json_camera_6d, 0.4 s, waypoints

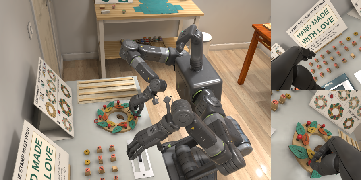R 3 134 1480, -6 78 62, -100 -4 -4, 0, tips 15 40 124, 17 51 125, 6 44 72, -10 40 64, -21 40 58. L 37 226 991, -6 78 62, 98 -6 17, 96, tips 15 12 123, 21 -106 124, 4 -106 125, -13 -107 122, -28 -104 102. Base. Camera 1898, 3 -78 -62
{"right": {"position": [0.003, 0.134, 1.480], "rotation": [0.008, 0.621, -0.784, -0.998, -0.040, -0.042], "gripper": 0.000, "thumb": [0.015, 0.040, 0.124], "index": [0.017, 0.051, 0.125], "middle": [0.006, 0.044, 0.072], "ring": [-0.010, 0.040, 0.064], "little": [-0.021, 0.040, 0.058]}, "left": {"position": [0.037, 0.226, 0.991], "rotation": [-0.174, -0.617, 0.767, 0.983, -0.063, 0.172], "gripper": 0.096, "thumb": [0.015, 0.012, 0.123], "index": [0.021, -0.106, 0.124], "middle": [0.004, -0.106, 0.125], "ring": [-0.013, -0.107, 0.122], "little": [-0.028, -0.104, 0.102]}, "base": [0.000, 0.000, 0.000]}

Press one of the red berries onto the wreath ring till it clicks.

{"right": {"position": [0.003, 0.143, 1.487], "rotation": [0.009, 0.621, -0.784, -0.998, -0.039, -0.042], "gripper": 0.000, "thumb": [0.016, 0.045, 0.123], "index": [0.018, 0.046, 0.124], "middle": [0.006, 0.044, 0.068], "ring": [-0.010, 0.041, 0.061], "little": [-0.021, 0.040, 0.056]}, "left": {"position": [0.037, 0.225, 0.991], "rotation": [-0.174, -0.618, 0.767, 0.983, -0.063, 0.172], "gripper": 0.096, "thumb": [0.015, 0.012, 0.123], "index": [0.021, -0.106, 0.124], "middle": [0.004, -0.106, 0.125], "ring": [-0.013, -0.107, 0.122], "little": [-0.028, -0.104, 0.102]}, "base": [0.000, 0.000, 0.000]}
